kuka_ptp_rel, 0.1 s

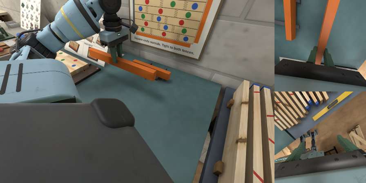R joints 39 130 33 118 145 -99 43, 305 -305 1158, 0 0 -100, 0 -100 0, 110. L joints 20 85 38 110 95 -115 -50, 370 521 979, 0 -2 -100, -93 -36 0, 23. Torso joints 337. Base. Head 57 44. Camera 182 69 1241, 39 61 -69, 84 -54 0

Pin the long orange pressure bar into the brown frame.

R: PTP_REL {A1 -0.10, A2 -0.06, A3 -0.08, A4 0.18, A5 -0.10, A6 0.17, A7 0.05}
L: PTP_REL {A1 -6.49, A2 -0.38, A3 6.21, A4 0.39, A5 -0.01, A6 0.22, A7 -0.34}
L: GRIP(13.8)
SET_torso({t1 1.3})
